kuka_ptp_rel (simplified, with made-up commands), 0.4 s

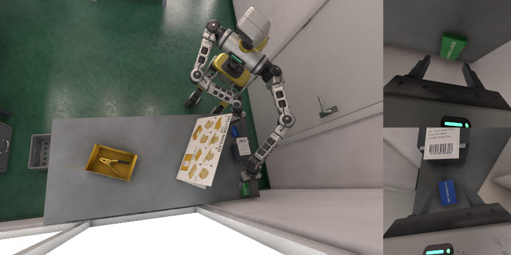R joints 70 -15 -92 85 -136 63 47, 347 272 56, 31 53 -79, 86 -51 0, 73. L joints 94 49 -122 56 71 -48 -110, 619 531 56, 43 44 -79, -71 70 0, 78. Torso joints 423. Base. Camera 982 74 1268, -35 -3 -94, -58 79 19

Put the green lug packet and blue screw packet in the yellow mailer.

R: PTP_REL {A1 0.05, A2 0.18, A3 0.07, A4 -0.08, A5 0.16, A6 -0.14, A7 -0.26}
L: PTP_REL {A1 -0.16, A2 -0.29, A3 0.11, A4 -0.53, A5 0.27, A6 0.05, A7 -0.30}
